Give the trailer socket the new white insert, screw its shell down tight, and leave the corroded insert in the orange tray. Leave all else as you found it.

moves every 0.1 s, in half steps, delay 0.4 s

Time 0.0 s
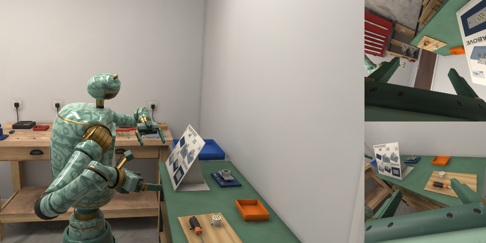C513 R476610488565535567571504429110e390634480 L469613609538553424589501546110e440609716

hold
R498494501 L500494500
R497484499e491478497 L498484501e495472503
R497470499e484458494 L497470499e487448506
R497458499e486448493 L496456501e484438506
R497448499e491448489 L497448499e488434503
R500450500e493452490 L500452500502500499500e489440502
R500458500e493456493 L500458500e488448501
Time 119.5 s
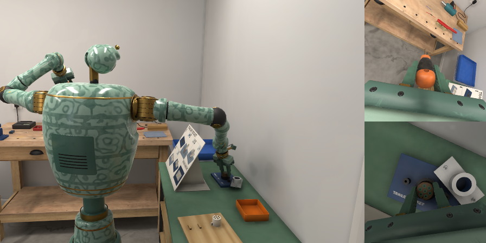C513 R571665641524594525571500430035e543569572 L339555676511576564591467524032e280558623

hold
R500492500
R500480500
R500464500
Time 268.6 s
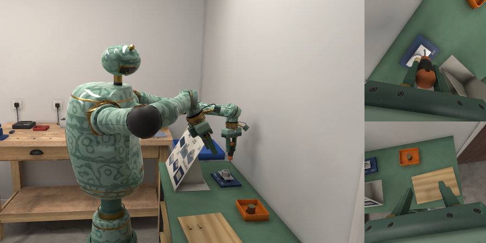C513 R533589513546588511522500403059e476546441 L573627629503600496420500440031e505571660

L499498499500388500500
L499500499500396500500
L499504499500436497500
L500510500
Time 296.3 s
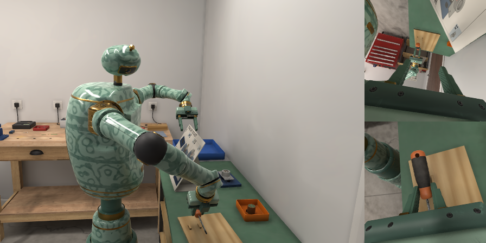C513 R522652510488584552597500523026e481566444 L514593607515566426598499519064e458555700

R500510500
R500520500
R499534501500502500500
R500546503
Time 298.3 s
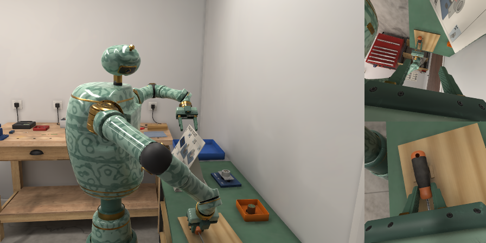C513 R522670508488586549597500524026e485575448 L514593607515566426598500519064e458555700

hold
hold
R500500500500500500510
R500500500500500500508
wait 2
R497498500500500500521
hold
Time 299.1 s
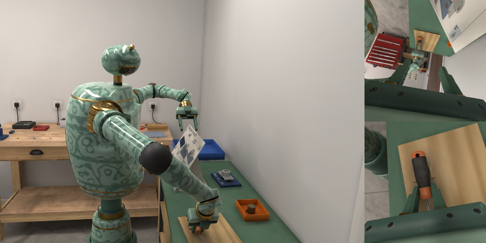C513 R523670508488586549597500524026e485575449 L514593607515566426598500519064e458555700

hold
hold
R501498499
R500496494
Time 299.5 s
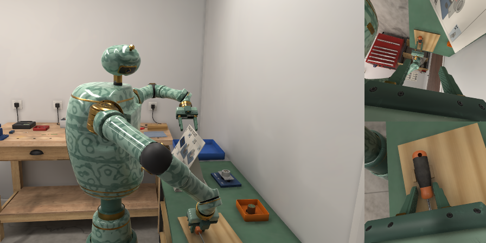C513 R523670508488586549597500524034e485575448 L514593607515566426598500519064e458555700

R501482487
R500464479
R498446472
R493432466
R487424464e455468463
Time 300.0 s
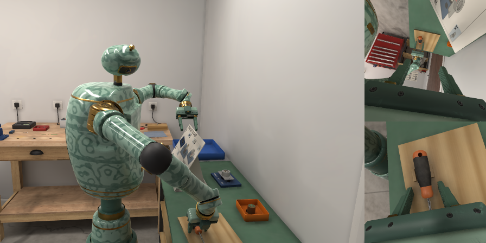C513 R522669508488586549597500524055e484575448 L514593607515566426598500519064e458555700

R481420461e448470462
R478422462
R478428467
R483442474
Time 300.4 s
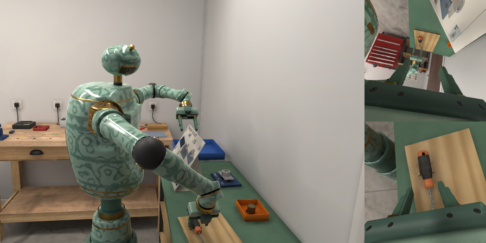C513 R522660503488586549597500524055e479568442 L514593607514566426598500519064e458555700

R489460482
R494476489
hold
hold
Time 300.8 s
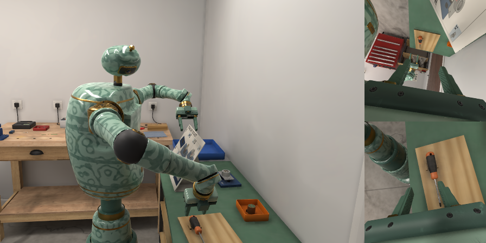C513 R518641494489586549597499524055e467562435 L514593607515566426598500519064e458555700

hold
R500500500500502500500
hold
hold
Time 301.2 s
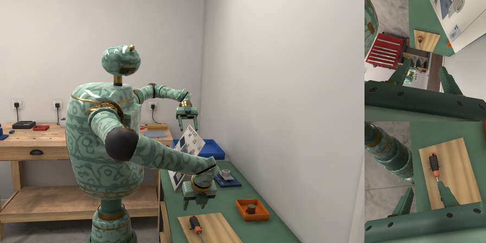C513 R516635491488586549597500524055e463560433 L514593607515566426598500519064e458555700

hold
hold
hold
hold
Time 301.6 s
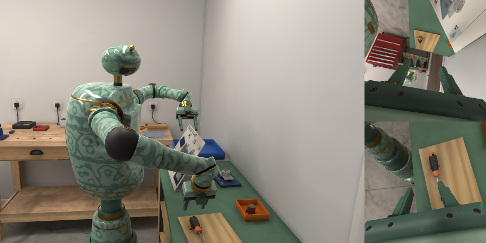C513 R516635491488586549597500523055e463560433 L514593607515566426598500519064e458555700

hold
hold
hold
hold
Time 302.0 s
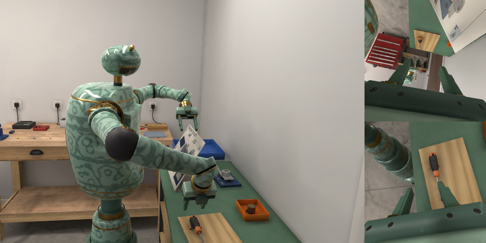C513 R516635491488586549597500523055e463560433 L514593607515566426598500519064e458555700

hold
hold
hold
hold
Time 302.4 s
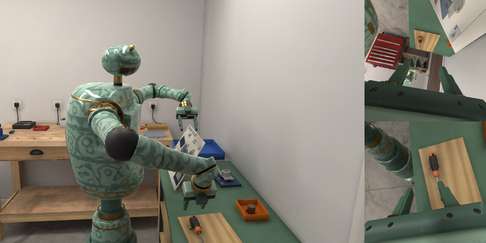C513 R516635491488586549597500523055e463560433 L514593607515566426598500519064e458555700

done
